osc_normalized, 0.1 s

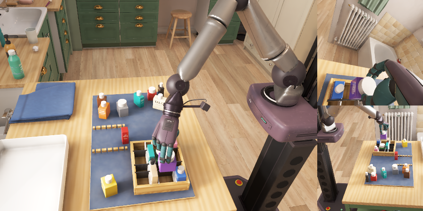R 532 159 176, 0 0 -100, 44 90 0, 40, tips 15 19 124, 23 74 125, 6 75 125, -11 43 56, -22 42 51. Base. Camera 707 745 872, -17 -76 -63, -98 17 6

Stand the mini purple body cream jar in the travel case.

[-0.004, 0.006, -0.075, 0.000, 0.000, 0.000, 0.47, 0.000, 0.000, 0.000, 0.000, 0.000, 0.000, 0.000, 0.000, 0.000, 0.000, 0.000, 0.000, 0.000, 0.000, 0.000, 0.000, 0.000, 0.000]
